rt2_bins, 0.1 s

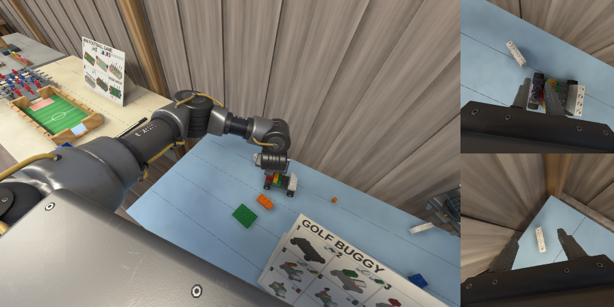R 598 -519 109, 30 -40 -87, -80 -60 0, 74. L 586 55 95, 50 3 -87, 7 -100 0, 26. Base. Camera 120 31 717, 58 25 -78, 40 -92 0

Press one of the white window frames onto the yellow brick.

0 128 128 128 128 128 128 84 131 132 134 128 129 117 102 128 128 128
